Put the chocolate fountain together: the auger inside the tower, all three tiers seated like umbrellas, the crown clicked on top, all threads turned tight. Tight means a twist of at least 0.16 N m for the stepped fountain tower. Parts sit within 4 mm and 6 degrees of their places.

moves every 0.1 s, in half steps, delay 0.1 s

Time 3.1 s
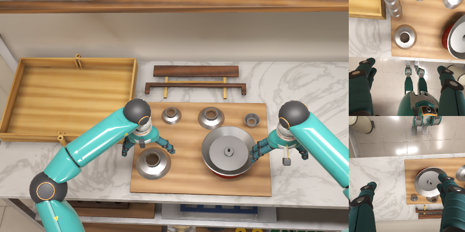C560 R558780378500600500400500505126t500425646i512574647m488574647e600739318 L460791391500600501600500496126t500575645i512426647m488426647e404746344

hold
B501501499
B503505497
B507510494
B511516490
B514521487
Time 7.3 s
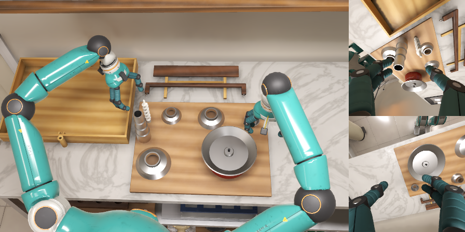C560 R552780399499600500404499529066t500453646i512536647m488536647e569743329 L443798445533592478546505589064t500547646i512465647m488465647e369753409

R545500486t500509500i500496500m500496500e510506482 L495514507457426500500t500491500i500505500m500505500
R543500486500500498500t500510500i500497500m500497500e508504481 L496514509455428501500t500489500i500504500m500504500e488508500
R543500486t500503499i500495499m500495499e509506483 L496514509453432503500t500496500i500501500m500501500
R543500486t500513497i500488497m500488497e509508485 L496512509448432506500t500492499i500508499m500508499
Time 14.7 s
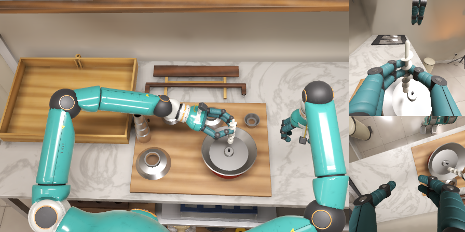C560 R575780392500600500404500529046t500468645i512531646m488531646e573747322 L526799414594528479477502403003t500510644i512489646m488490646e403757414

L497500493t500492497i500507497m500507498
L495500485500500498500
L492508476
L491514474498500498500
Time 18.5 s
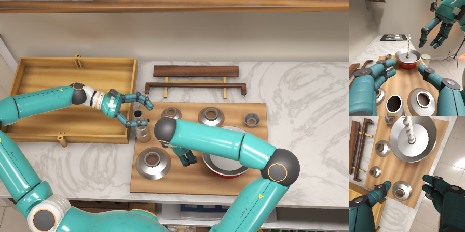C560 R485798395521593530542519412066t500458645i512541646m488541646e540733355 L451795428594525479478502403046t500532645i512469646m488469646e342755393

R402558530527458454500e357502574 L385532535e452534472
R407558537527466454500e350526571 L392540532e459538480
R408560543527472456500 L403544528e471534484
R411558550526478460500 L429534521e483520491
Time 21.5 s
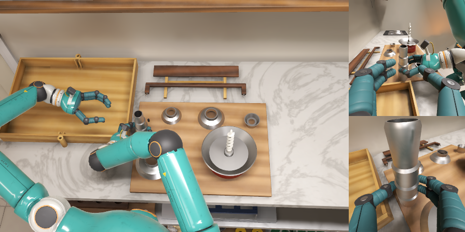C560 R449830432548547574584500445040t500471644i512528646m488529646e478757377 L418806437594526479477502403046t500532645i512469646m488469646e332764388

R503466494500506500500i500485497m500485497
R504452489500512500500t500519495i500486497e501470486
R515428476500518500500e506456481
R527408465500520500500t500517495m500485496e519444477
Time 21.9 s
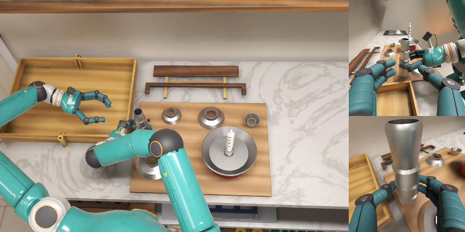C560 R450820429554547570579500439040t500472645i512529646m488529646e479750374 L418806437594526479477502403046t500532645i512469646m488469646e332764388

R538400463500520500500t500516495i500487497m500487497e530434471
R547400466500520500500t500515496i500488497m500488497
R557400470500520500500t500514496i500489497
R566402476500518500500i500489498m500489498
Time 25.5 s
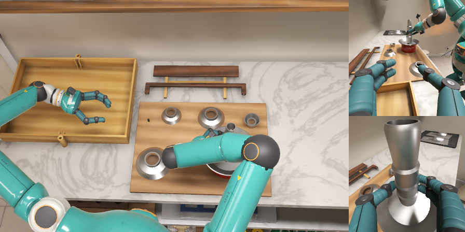C560 R525811406575549544552499414041t500471645i512529647m488530647e539738361 L418806437594526479477502403046t500532645i512469646m488469646e332763388

R498504502500510500500
R497502504500522500500
R497502507498542502500e460512529
R496504509498558502500e437504532
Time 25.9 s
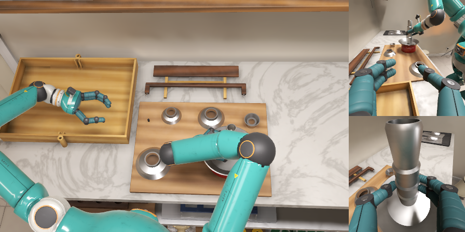C560 R525812406581550531536499407041t500472645i512530647m488530647e534740365 L418806437594526479477502403046t500532645i512469646m488469646e332764388

R498504510500566500500e434508534
R498502510500566500500i500489497m500489497e437510530
R498502508500552500500e453512523
R499502506500534500500
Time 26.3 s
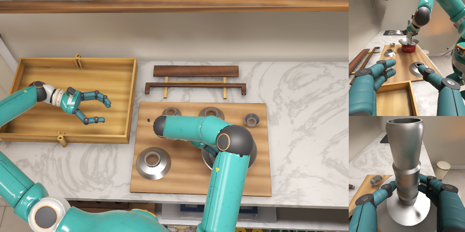C560 R525812407587549492492499400041t500472645i512530646m488530646e522741371 L418806437594526479477502403046t500532645i512469646m488469646e332764388

R499502504500516502500
Rt500512497i500488497m500488497
hold
hold
Rt500506499i500494499m500494499 L506500501502494492500t500509500i500491500m500491500
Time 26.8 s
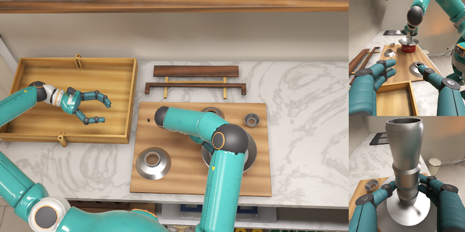C560 R525812407586550486485499401041t500472645i512530646m488530646e521743372 L418806437594526479477502403046t500532645i512469646m488469646e332764388

R498498500500498502500t500499500i500499500m500499500 L511500498505488485500t500514500i500486500m500486500
R498488500502490511500t500498500i500501500m500501500 L515500497506486481500
R500476498504480523500i500502500m500502500 L517500497504482478500t500507500
R505454497503472545500 L519498496504480478500m500497500
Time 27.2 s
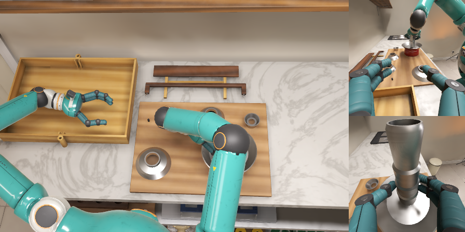C560 R525811407584553489488499401044t500470645i512531647m488531647e523741371 L420806437597518486484507401068t500544645i512458647m488458646e330765386

R509442496500466565500t500504500e617458403 L519500496506478481500
R511452494497466569500 L522500494505474485500
R509474496494470564500t500504500 L524502494504472489500
R506490499493472547500t500504500 L521504496503472493500
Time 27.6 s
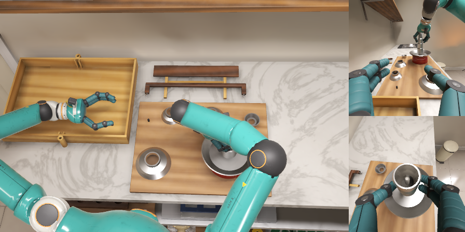C560 R525801406551586507514500401042t500472645i512532647m488532647e550735349 L425805436600503506505512401073t500546645i512455646m488455646e326768382

R504496501494480529500t500510497i500491498m500491498 L521506496505474497500
R502500500497508514500t500521492i500482495m500482495 L520508494504474503500
R500500500499542504500t500530486i500475492m500476492e483496515 L522510492504476509500
R500500500498576500500t500528487i500481494m500481494 L522510490506480513500
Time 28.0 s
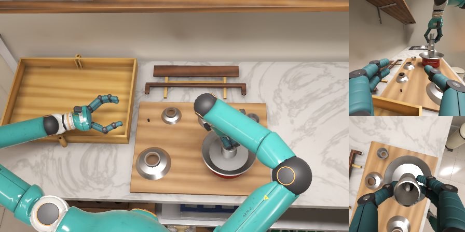C560 R526801407532594506517500401032t500476644i512525645m488525645e554738347 L430807435597502525525515404074t500546645i512455646m488455646e324769379

R502500502498600500500t500530487i500480494m500479494e460494537 L523514488504484519500
R502500502498610498500 L523518486504490523500
R502500502498612498500e470502531 L523520484505496527500
R502502500498612500500i500479493 L526522481504500529500
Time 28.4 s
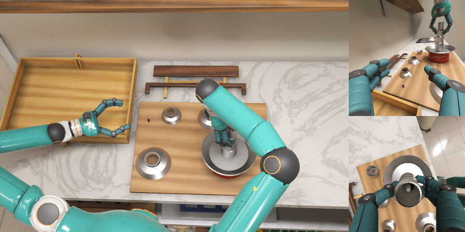C560 R526801407528594482448499415030t500477644i512525645m488525645e547738354 L435811433592515535531522408073t500546645i512455646m488455646e324768378

R502502500498608498500e489506514 L525524478504506529500
R502502500498592498500 L520522480503510527500
R500500500498574498500 L515516485502510521500
R500502500500564500500 L512514488502508519500
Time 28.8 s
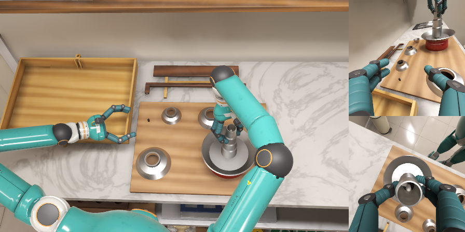C560 R527801407509594467404499471030t500478644i512525645m488525645e547739356 L440816429589533531522530407073t500546645i512455646m488455646e327767381

R502502500500572500500t500528487 L515516485500512518500e509508516
R502502500500592498500e533518486 L521520476500522522500
R502502500498606498500 L522526470497528524500
R504502499498612500500e550518461 L526522470496530522500
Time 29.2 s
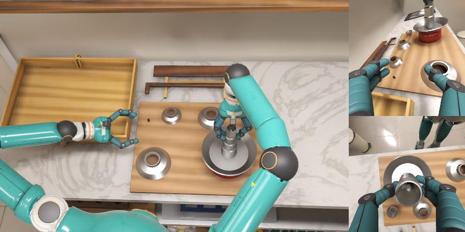C560 R527801406489594468405499530030t500477644i512525645m488525645e553742352 L444820424586547521505533406074t500546645i512455646m488455646e329769386

R504502499500612500500e556518452 L524522472495530517500
R504502499500612500500e556518442 L522522470491532513500
R502500500500600500500t500516494i500489497m500488497e547518446 L520518471490532508500
R502500500500578500500t500502500i500499500m500499500 L518516473489530506500
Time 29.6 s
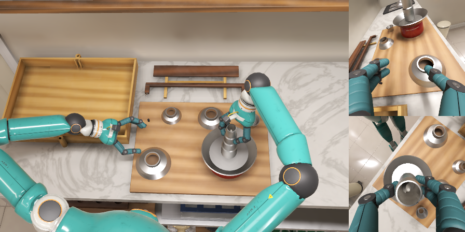C560 R527801406469594485456500590030t500477644i512525645m488525645e565746341 L449825417582557498479527406074t500546645i512455646m488455646e335771394

R504500503500542500500t500499500i500501500m500501500 L517512475487528502500
R503502505500494500500t500498500i500503500m500503500 L515510476486526499500
R501502506500450500500t500498499i500504500m500504500 L514508480487522495500
R499502506500416498500t500498499i500504500e468502557 L511508484487518493500
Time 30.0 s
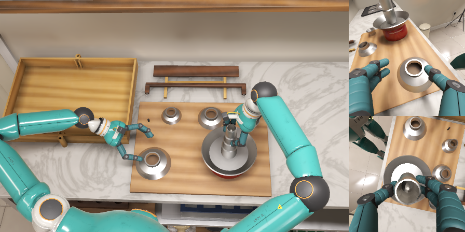C560 R527801406466594491471499596036t500473645i512527646m488527646e566747341 L452827411579557476460518410074t500546645i512455646m488455646e339776400

R497502506500396498500i500502500m500502500 L507506487491514496500
R495500503498390498500t500499500
R496500501498388500500e461506554
R494500501500390500500t500497501i500501500m500501500
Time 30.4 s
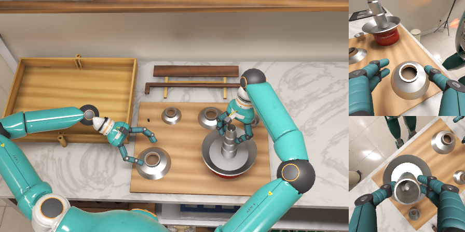C560 R527801407480594472418500558041t500472644i512530646m488529646e560748351 L453828409578553467453514413074t500546645i512455646m488455646e341779402

R494500501500390500500t500496501m500501501e470500531
R494502501500390500500i500501501
R494498499502390500500i500501501m500501501e486494509
R494498497502390498500e487476495
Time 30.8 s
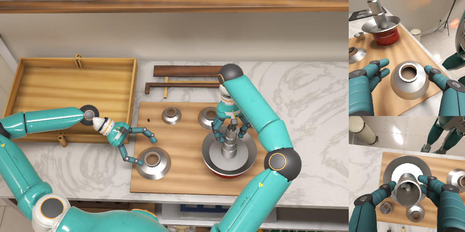C560 R526801407509594467405499470045t500468645i512531646m488531647e553748358 L453828409578553467453514413074t500546645i512455646m488455646e341779402

R494500497500388498500e494476487
R494500497500390500500
R499500496500390500500t500504500i500495500m500495500e521494474
R499500494500390500500
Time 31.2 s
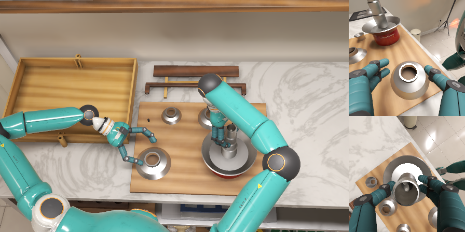C560 R526801407531594486458500409046t500468645i512531647m488531647e554745355 L453828409578553467453515413074t500546645i512455646m488455646e341779402

R499498494500402500500t500504500i500495500m500494500
R501498496500422500500t500504500i500495500m500494500
R500500498500450500500t500502500i500498500m500498500e519502477
R500500500500478500500t500511497i500492498m500492498
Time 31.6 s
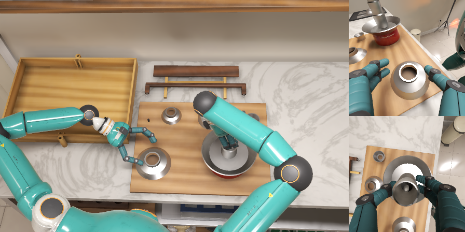C560 R526801406533594508523500403035t500472645i512525647m488525647e560746348 L453828409578553467453514413074t500546645i512455646m488455646e341779402

R500500500500494500500t500522492i500484494m500483494
Rt500529488i500478492m500478492
Rt500522491i500483494m500482493
R500500500500512500500t500518494i500486496m500485495
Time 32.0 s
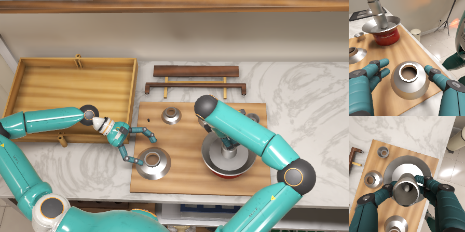C560 R526801406532594510529500404031t500475645i512523646m488523646e560746348 L453828409578553467453515413074t500546645i512455646m488455646e341779402

R500500502500532500500i500487496m500485496
R500500502500558500500
R501502504500586502500e470492529
R501502504500604502500t500517494
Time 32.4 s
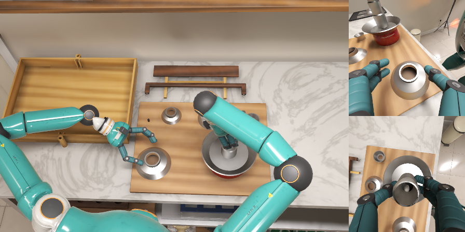C560 R526801406534594499497500400031t500475645i512523646m488524646e556745353 L453828409578554467453515413074t500546645i512455646m488455646e341779402

R501502504498608500500t500518494i500486496
R503504505498612500500t500517495i500487497m500486496e479504524
R506504503500612500500t500519494i500486496m500484495
R506504503500610498500t500521492i500484495m500482494e497504506
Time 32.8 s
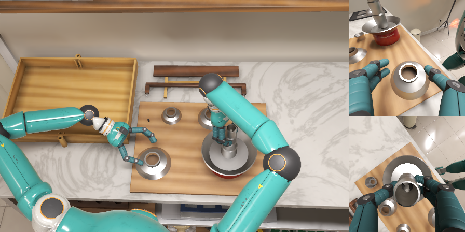C560 R526801407524594477432499427031t500475645i512523646m488524646e552746357 L453828409578553467453514413074t500546645i512455646m488455646e341778402

R506504501500610500500t500522491i500482494m500481493
R508504502500610500500t500521492i500483494m500481494e517504487
R508506500500610500500m500482494e523498476
R508506500500612500500e531498465
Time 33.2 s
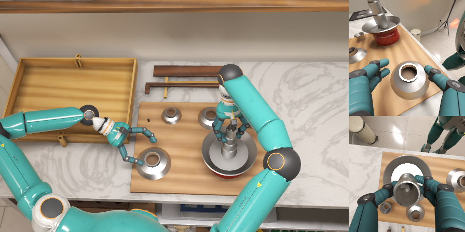C560 R526801407496594466400500510031t500475645i512523646m488524646e554746355 L453828409578553467453515413074t500546645i512455646m488455646e341778401

R508506500500612500500e537498454
R509506498500610500500e537492446
R507506497500610500500e541494437
R507506497500600500500t500512496i500491497m500490497e544508439
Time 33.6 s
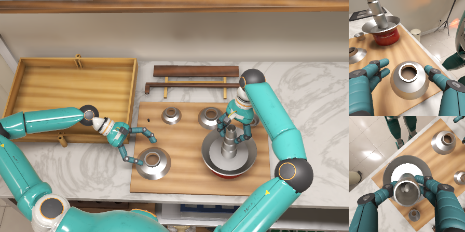C560 R526801406472594479440500580031t500475645i512523646m488524646e562745344 L453828409578553467453515413074t500546645i512455646m488455646e341779401

R507506497500580500500t500501500i500499500m500499500 L502500500
R506506499500542500500t500499500i500501500m500501500
R504506501500492500500t500498500i500502500m500502500
R502504502502446500500t500497500i500503500m500504500
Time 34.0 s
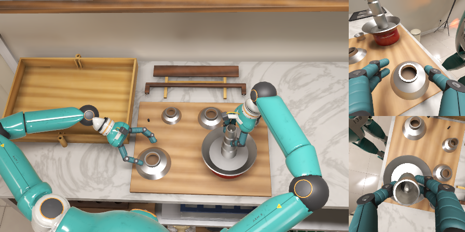C560 R527802406466594493481500598035t500473645i512525647m488525647e566746339 L453828408578553467453515413074t500546645i512455646m488455646e341779402

R499502504502414498500t500495500i500506500m500506500e472502550
R497502504500396498500t500495500i500506500
R493500503500390500500
R495500503500390500500i500501500e463508552
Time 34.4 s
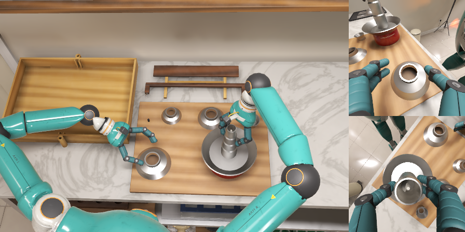C560 R527802406477594475425500566045t500468645i512531647m488530647e560749351 L453828409578554467453515413074t500546645i512455646m488455646e341778402

R495500503500390500500m500501500
R494500501500390498500e470498531
R494500499500390498500
R492498498500390500500e486494508
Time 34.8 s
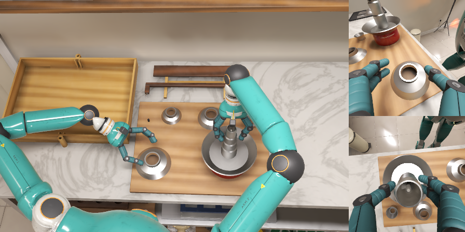C560 R527802407503594466401500490047t500467645i512532647m488531647e554749358 L453828409578553467453515413074t500546645i512455646m488455646e341778401

R494502499500390500500t500500501e494494501
R496498497500388500500
R497498495500388500500e513496484
R497500495500390500500t500505500i500495500m500495500
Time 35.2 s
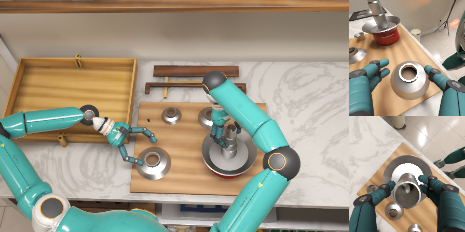C560 R526802406527594480440500420047t500467646i512532647m488531647e554748357 L453828409578553467453514413074t500546645i512455646m488455646e341779402

R497500495500390500500t500506500e528498469
R499500496500402500500t500506500i500495500m500495500
R501498496500422500500t500506500i500495500m500495500
R500502498500460500500t500501500i500495500m500495500
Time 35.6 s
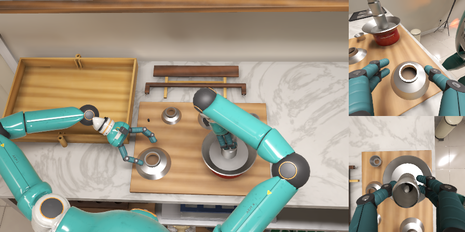C560 R526802406534594504512500401037t500473646i512527647m488526647e560748350 L453828409578553467453515413074t500546645i512455646m488455646e341778402

R500500500500508500500t500508498i500495499m500495499
R500502502500552502500t500519493i500488496m500488496e480492517
R499502504500586502500t500527489i500483494m500482494
R501500504498604500500t500524490i500485495m500483494
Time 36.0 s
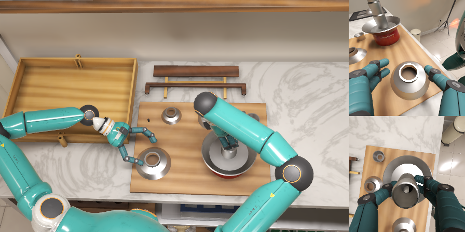C560 R526802406534594502506500400032t500474646i512523646m488524646e559748352 L453828409578553467453514413074t500546645i512455646m488455646e341778402

R501500504498610500500i500484495m500482494e468494528
R501502504500610500500t500522492i500485495m500483495e471482515
R504500503500610500500
R506500503500610500500e495500505
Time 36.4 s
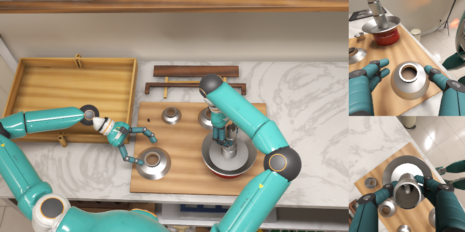C560 R526802406524594476432499427031t500476645i512523646m488524646e552746357 L453828409578553467453515413074t500546645i512455646m488455646e341779402

R506502503500612500500t500521492
R506502501500610498500e515500487
R506502501500610498500t500520493
R508502502500610500500i500485495m500483495
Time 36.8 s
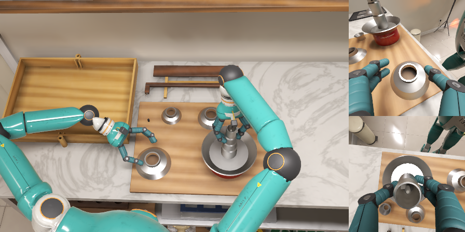C560 R526802406496594466401500511031t500476645i512523646m488525646e555746355 L453828409578553467453515413074t500546645i512455646m488455646e341778401

R508502500500610500500 L500502500498500500500
R508500500500610500500e539496446
R508500500500610500500e537490436
R507500497500600500500t500511497i500492498m500491498e535494437
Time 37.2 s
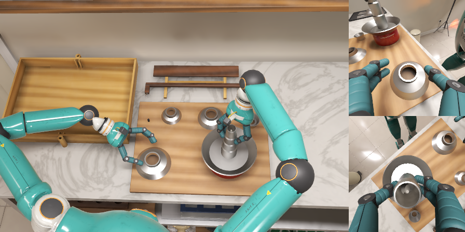C560 R526802406472594479440500580031t500476645i512523646m488525646e563746344 L453828408578553467453514413074t500546645i512455646m488455646e341779402

R507500497500578498500t500501500i500499500m500499500e532506449
R506500499500552498500t500499500i500501500m500501500
R506502501502524500500t500498500i500503500m500503500
R504502501t500497500i500503500m500504500
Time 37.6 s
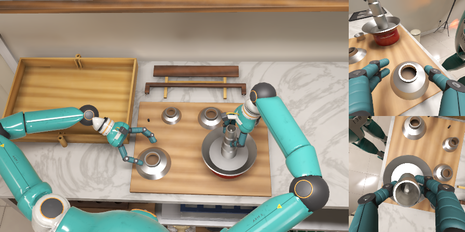C560 R527802406466594495487500599035t500473646i512525647m488526647e568747337 L453828409578553467453514413074t500546645i512455646m488455646e341779402

Rt500495500i500506500m500505500
Rt500495500m500504500
hold
hold
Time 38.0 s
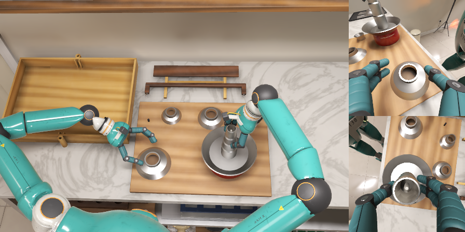C560 R527802406465594496488500599044t500469646i512530647m488530647e568747337 L453828409578553467453514413074t500546645i512455646m488455646e341779402

R500500500500476500500
R500500502498450500500
R497500506498424498500e473504554
R495500505500402498500
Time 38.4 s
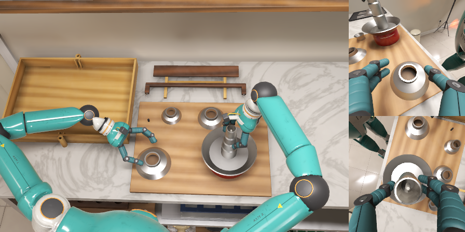C560 R527802406468594487464500593047t500467646i512531647m488531647e565748343 L453828408578553467453514413074t500546645i512455646m488455646e341779402

R493500505500390500500e459506563
R493502503498388500500
R493500503498390500500
R494500501500390500500e468502537
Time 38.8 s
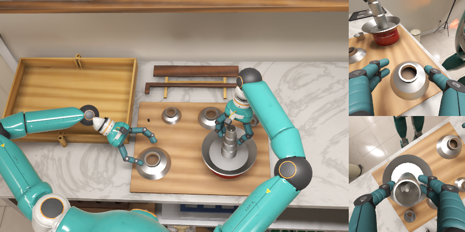C560 R526802407487594468407500538047t500467646i512531647m488531647e557750356 L453828409578553467453514413074t500546645i512455646m488455646e341779402

R494500501500390500500
R494498499500390500500e480488510
R494500499500390500500e482476499
R493498497500390500500
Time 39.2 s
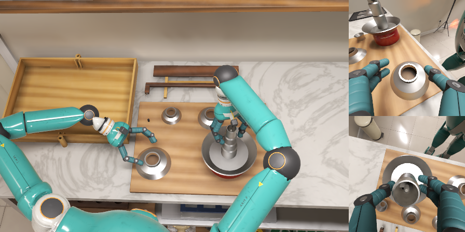C560 R526802407515594469410500457047t500467646i512531647m488531647e552747359 L453828409578553467453514413074t500546645i512455646m488455646e341779402

R494500497500390500500e505488487
R496500497500388500500t500505500i500496500m500496500
R497498495500390500500i500495500m500495500
R497500493500394500500t500505500i500495500m500495500e533502466
